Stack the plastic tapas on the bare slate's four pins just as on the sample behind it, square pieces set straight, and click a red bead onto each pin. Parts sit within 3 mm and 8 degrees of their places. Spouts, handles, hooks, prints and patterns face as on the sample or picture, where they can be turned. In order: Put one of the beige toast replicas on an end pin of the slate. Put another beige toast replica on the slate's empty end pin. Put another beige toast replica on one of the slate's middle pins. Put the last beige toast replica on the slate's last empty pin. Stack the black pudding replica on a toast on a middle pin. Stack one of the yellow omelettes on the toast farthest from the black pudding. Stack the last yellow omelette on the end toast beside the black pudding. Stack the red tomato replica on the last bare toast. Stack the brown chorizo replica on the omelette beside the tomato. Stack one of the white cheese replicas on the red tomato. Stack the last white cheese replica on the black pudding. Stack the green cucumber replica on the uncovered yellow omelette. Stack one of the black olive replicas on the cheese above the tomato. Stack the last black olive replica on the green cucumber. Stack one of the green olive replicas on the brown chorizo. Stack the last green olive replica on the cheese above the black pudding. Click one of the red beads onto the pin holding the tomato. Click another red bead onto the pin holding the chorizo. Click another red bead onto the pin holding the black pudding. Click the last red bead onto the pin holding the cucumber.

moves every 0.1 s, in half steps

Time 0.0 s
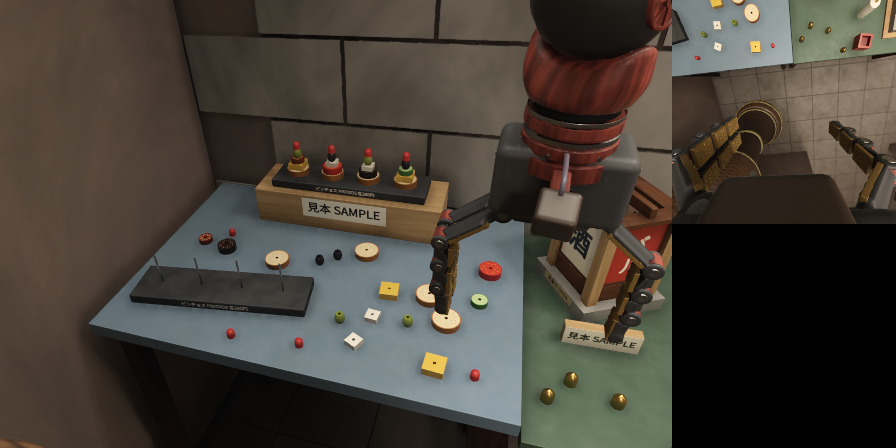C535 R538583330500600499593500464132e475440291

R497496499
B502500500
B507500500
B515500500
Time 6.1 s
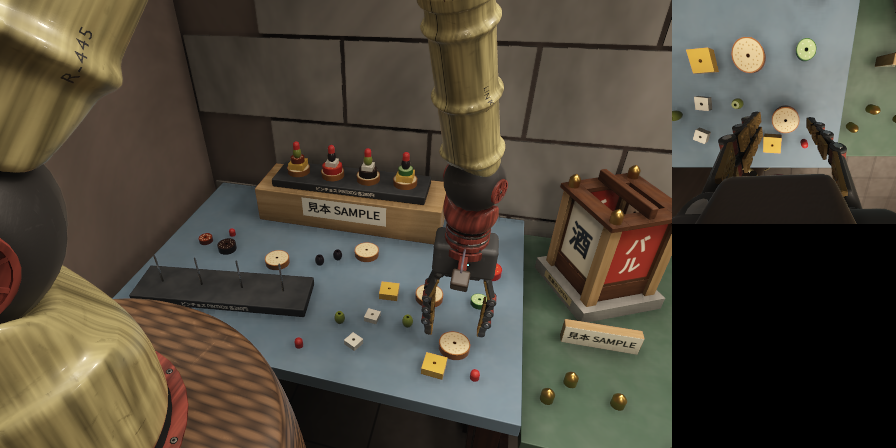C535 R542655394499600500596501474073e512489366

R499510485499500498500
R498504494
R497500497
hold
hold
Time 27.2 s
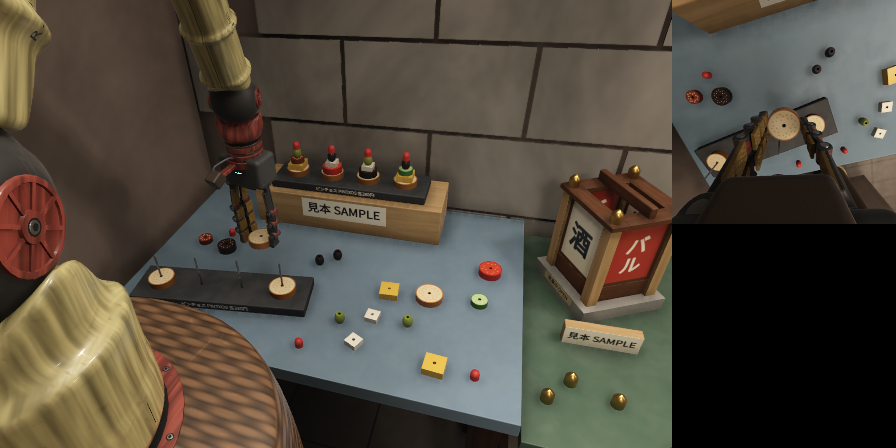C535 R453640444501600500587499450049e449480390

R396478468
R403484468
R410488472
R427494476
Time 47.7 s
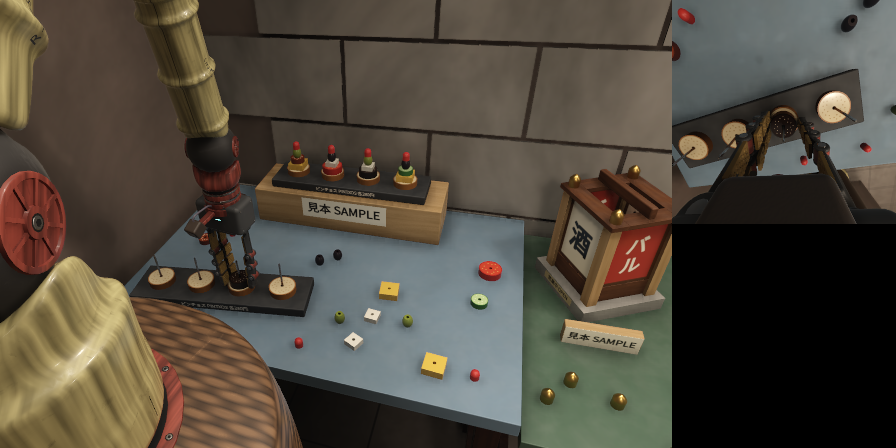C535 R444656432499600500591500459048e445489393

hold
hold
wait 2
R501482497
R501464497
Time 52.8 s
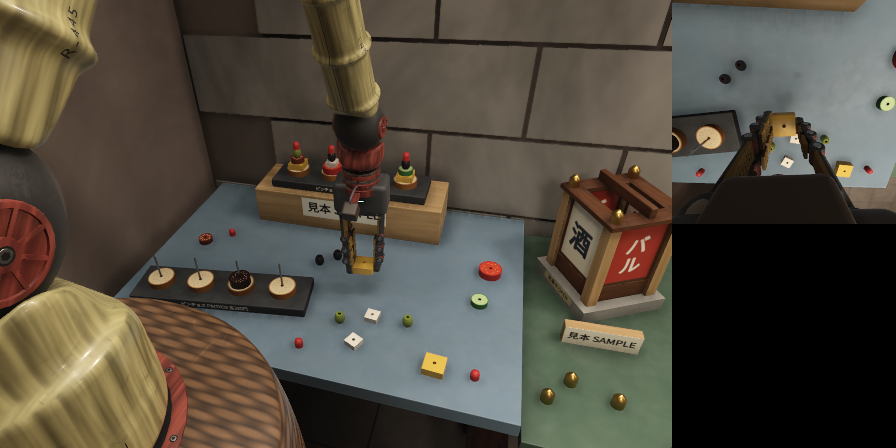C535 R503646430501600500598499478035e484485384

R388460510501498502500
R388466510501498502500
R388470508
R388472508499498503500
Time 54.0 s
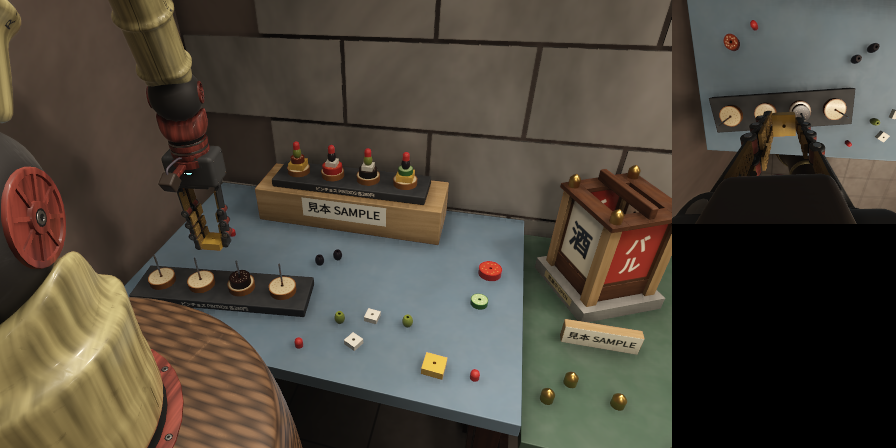C535 R432634436501600500598499481035e438473385

R386496509499498503500
R390500509
R398502508
R417506506501498504500
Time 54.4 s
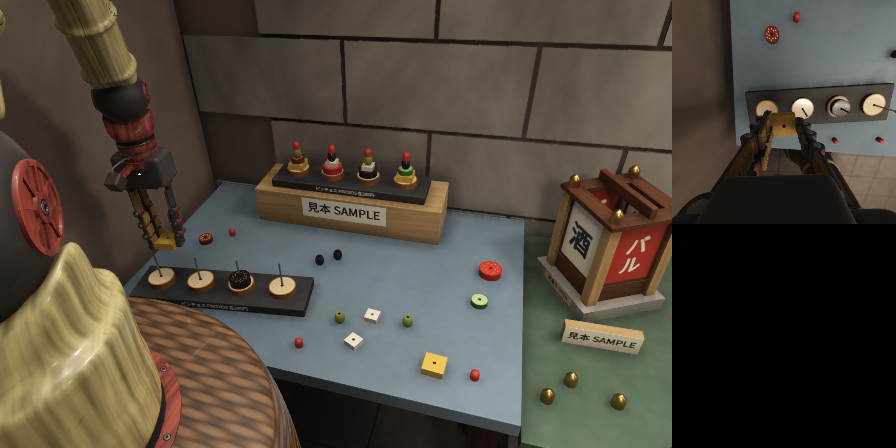C535 R410635438501600500598499482035e424475385

R435510503
R462514501
R481512501
R495508498
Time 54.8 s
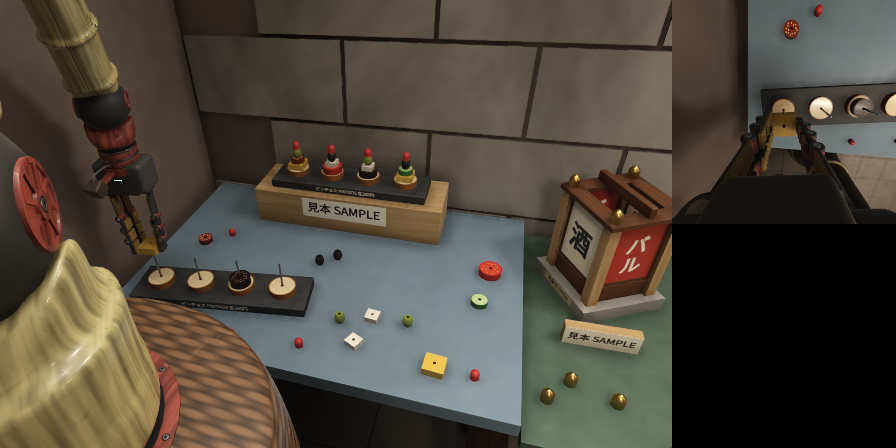C535 R402638439500600500599500483035e419478386

hold
hold
hold
R499502498
R499508498500498500500
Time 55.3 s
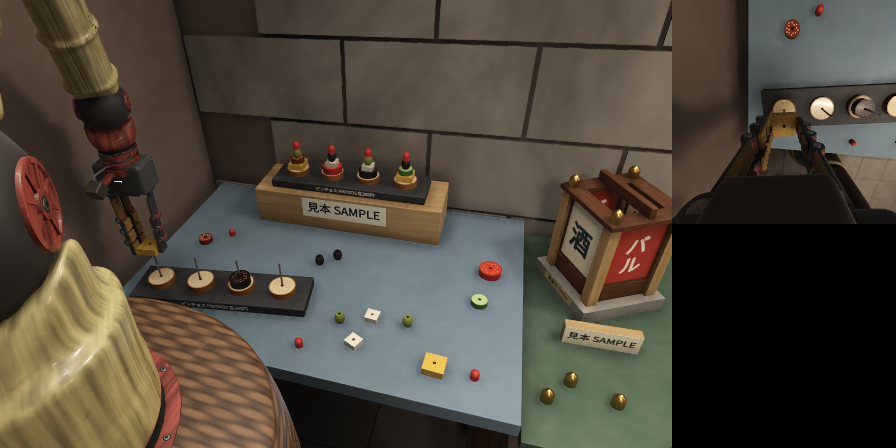C535 R402639439500600500599500483035e419479387

R501514497
R502518499
R503532497
R501546497
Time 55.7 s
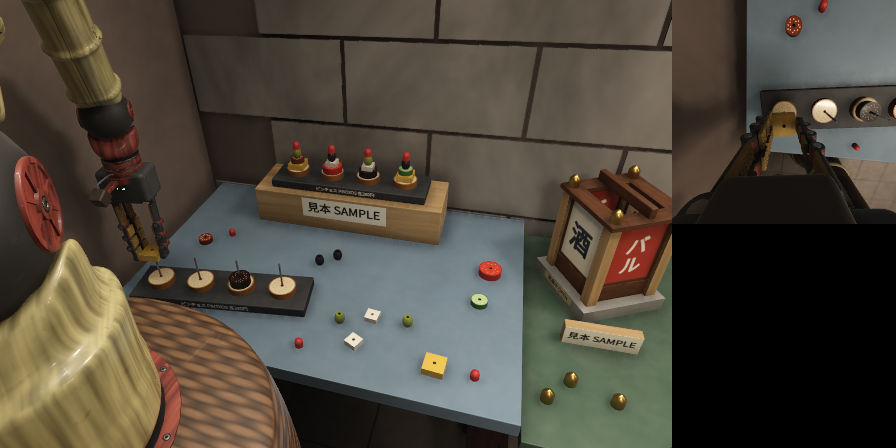C535 R402643439500600500599500484035e418483389

R501554497
R501550497
R501536497
R501520497502500499513
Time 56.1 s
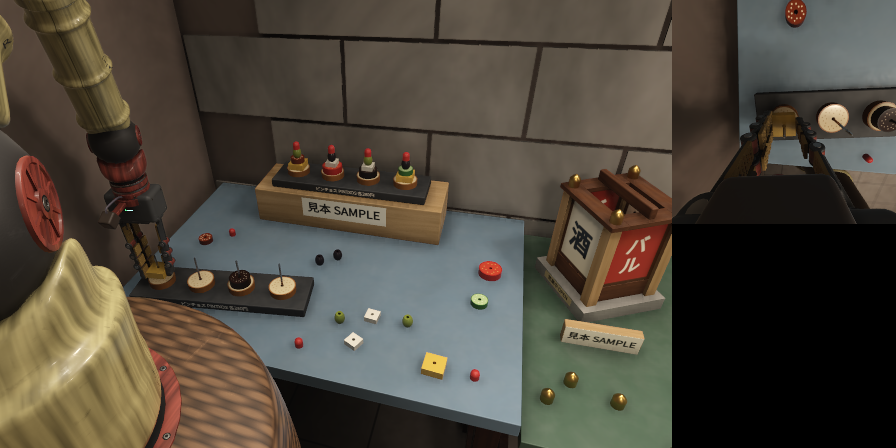C535 R402654439500600500599500484035e417492392

R501506497
hold
hold
hold
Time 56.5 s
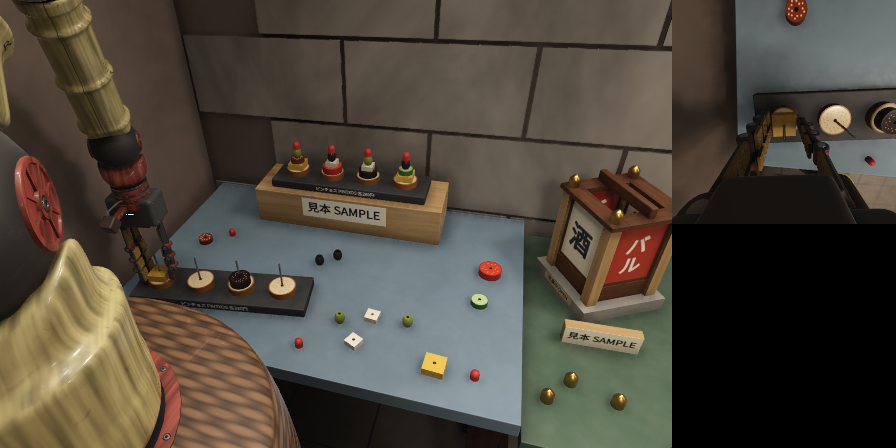C535 R402656439500600500599500484047e417493393

hold
hold
hold
R501484497
R501466497
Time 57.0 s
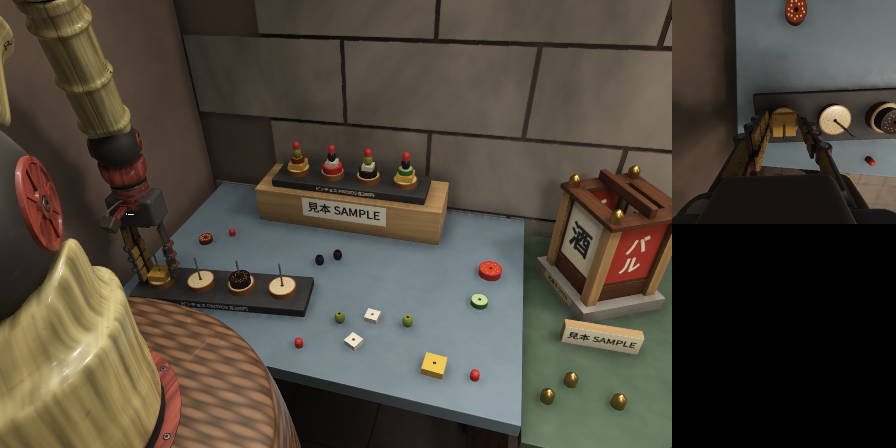C535 R402655439500600500599500484049e417492392

R501438497
R506418493
R530422484500502500500
R562442471500502500506
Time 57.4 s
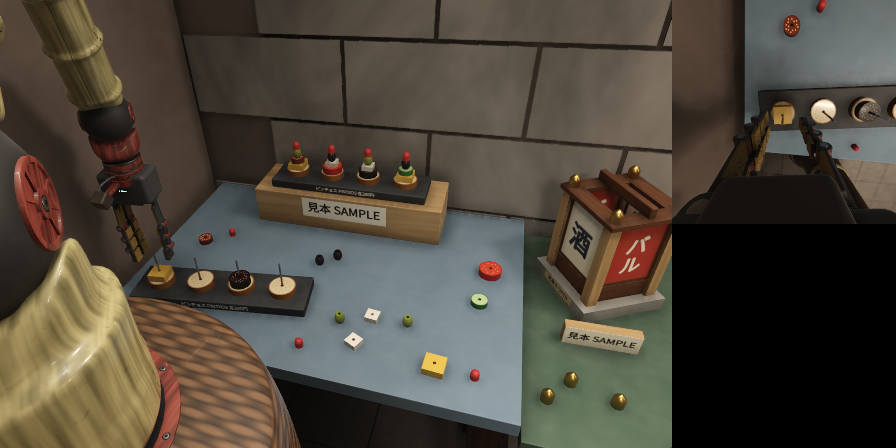C535 R404641438500600501599500483049e419480387

R589472458498504501500
R601488456
R606502452499506498500
R605502454499506498500
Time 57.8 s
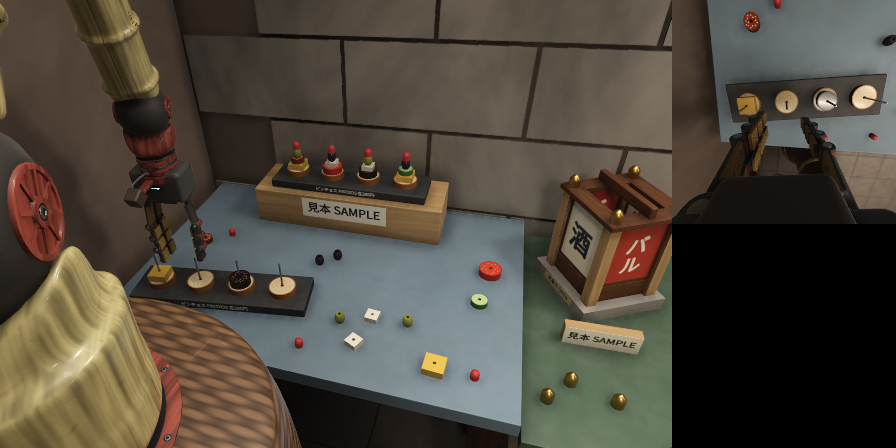C535 R424638430499600501598501480055e431474384

R603504451499506498500
R604506453
R606508452500504500500
R606508452499506498500
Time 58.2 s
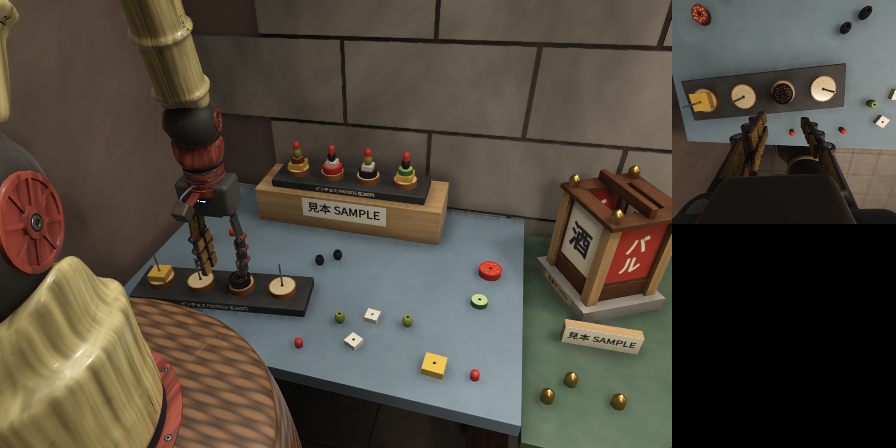C535 R445640421499600500597501477055e446472383

R606508452499506498500
R604510453499504498500
R603512451499504498500
R604512453501506497500
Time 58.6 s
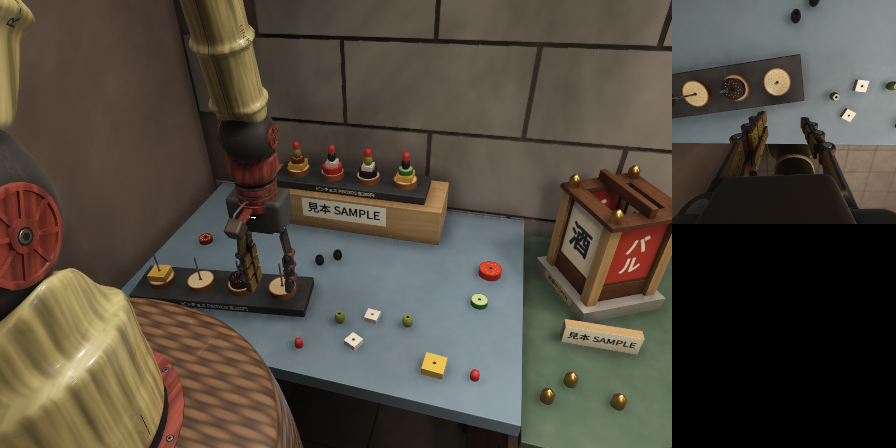C535 R466642411499600500596501474055e461473380

R604512453501506497500
R603512451499506498500
R604514453
R604514453499504498500
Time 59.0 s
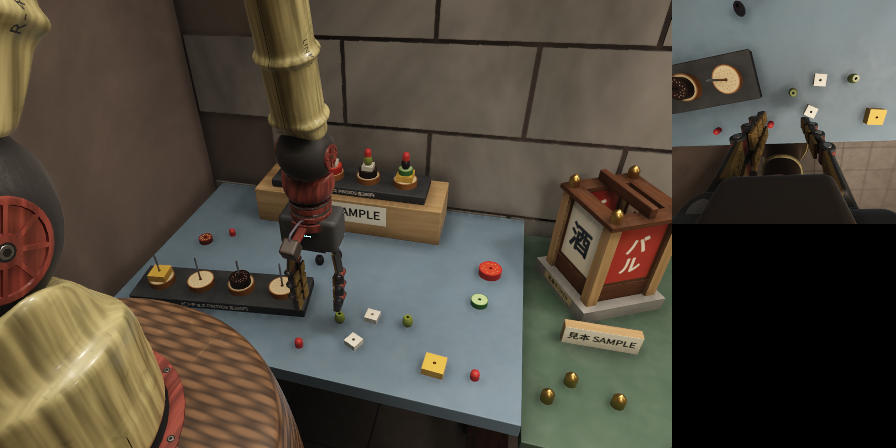C535 R488645402499600500595501470055e477475375

R605516454499506498500
R605516454499506498500
R604518453499504498500
R602518453499504498500
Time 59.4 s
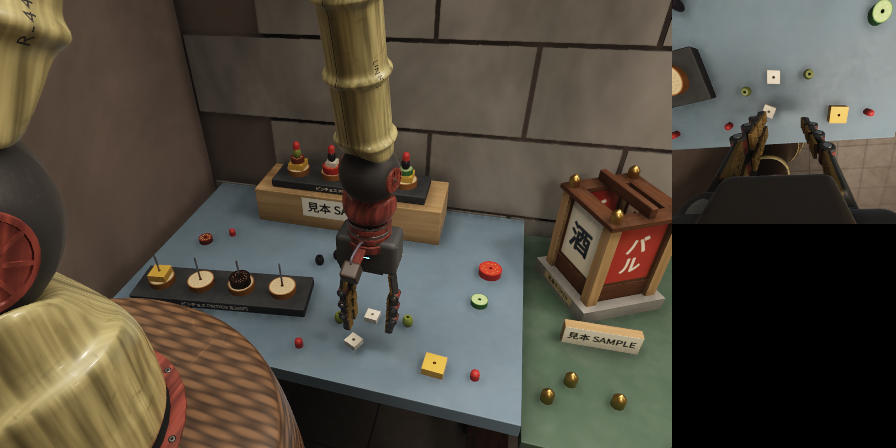C535 R509649392499600500594501467055e493479369

R597520457499506498500
R588520461
R574520468501504497500
R555518475501504497500
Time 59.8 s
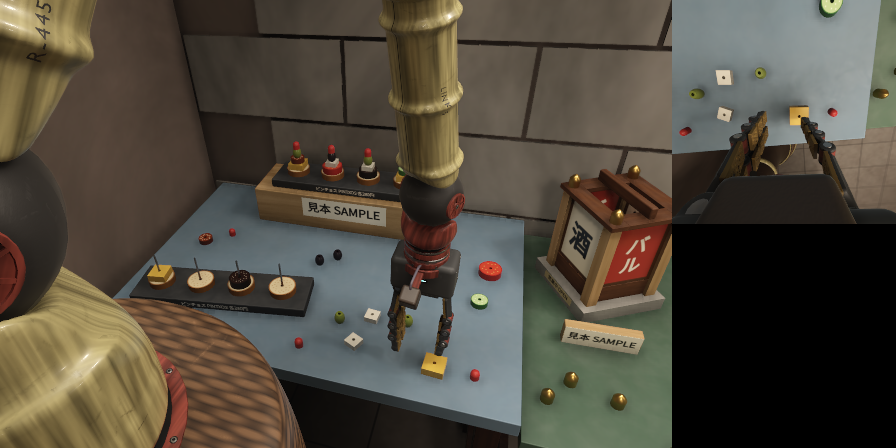C535 R527654385499600501593501463055e507484362

R532514484
R516510492499502498500
R505504496
hold
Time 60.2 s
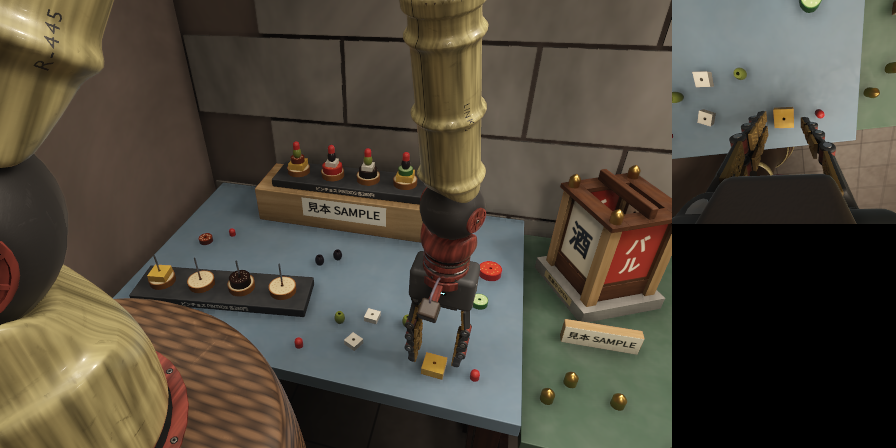C535 R532657382499600500592501462055e510487361

R500496500499500498500
hold
hold
R497508499
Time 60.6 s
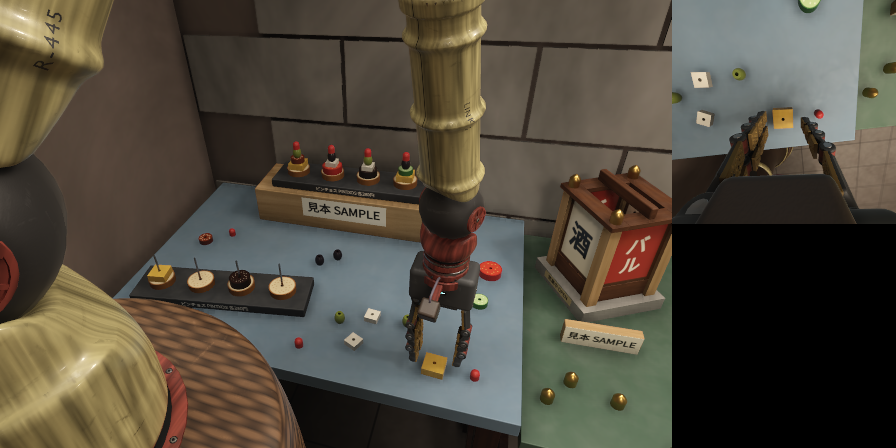C535 R532657382500600500592500462055e510487361

R497518499
R497526499
R498526501500500500476
R497522499
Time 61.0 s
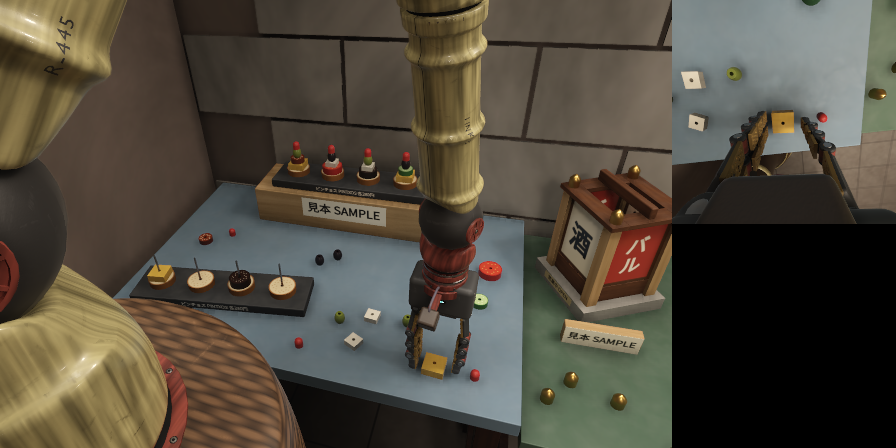C535 R532662382499600500592501462055e512492363

R497514499
hold
R497498499
hold
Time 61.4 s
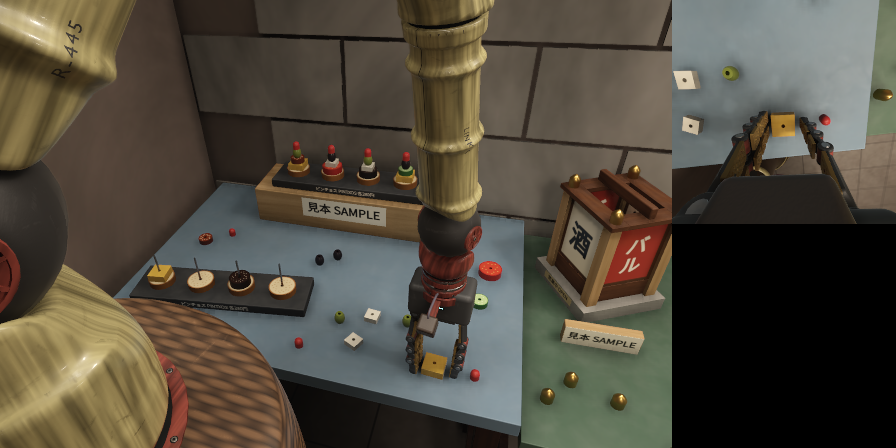C535 R532664382500600500592500462047e512494363

hold
hold
hold
hold
